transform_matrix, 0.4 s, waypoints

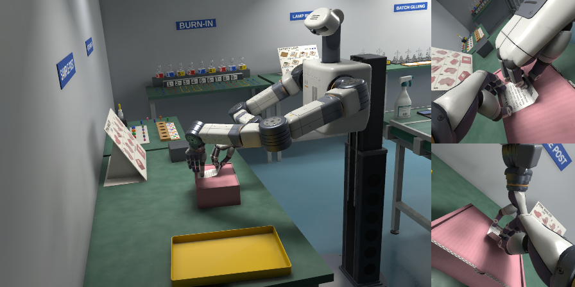R 528 -8 916, 37 -3 -93, 93 -1 37, 0, tips 16 43 124, 21 54 125, 5 53 126, -13 47 121, -27 51 110. L 600 -17 898, 1 0 -100, 4 100 0, 40, tips 15 -19 124, 21 -74 125, 4 -74 125, -13 -75 122, -27 -77 109. Base. Camera 815 1592 1544, -16 -94 -31, -98 19 -7
right matrix: 0.026 0.927 0.374 0.528 0.999 -0.015 -0.035 -0.008 -0.027 0.375 -0.927 0.916; gripper: 0.000; thumb: 0.016 0.043 0.124; index: 0.021 0.054 0.125; middle: 0.005 0.053 0.126; ring: -0.013 0.047 0.121; little: -0.027 0.051 0.110
left matrix: -0.999 0.045 0.005 0.600 0.045 0.999 -0.002 -0.017 -0.005 -0.002 -1.000 0.898; gripper: 0.040; thumb: 0.015 -0.019 0.124; index: 0.021 -0.074 0.125; middle: 0.004 -0.074 0.125; ring: -0.013 -0.075 0.122; little: -0.027 -0.077 0.109
base: 0.000 0.000 0.000

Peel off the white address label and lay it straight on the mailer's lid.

right matrix: 0.042 0.956 0.290 0.529 0.999 -0.034 -0.032 -0.008 -0.021 0.291 -0.956 0.916; gripper: 0.003; thumb: 0.016 0.038 0.124; index: 0.021 0.059 0.125; middle: 0.004 0.058 0.126; ring: -0.013 0.052 0.121; little: -0.027 0.056 0.110
left matrix: -0.999 0.045 0.002 0.601 0.045 0.999 -0.002 0.019 -0.002 -0.002 -1.000 0.909; little: -0.028 -0.077 0.109
base: 0.000 -0.001 0.000
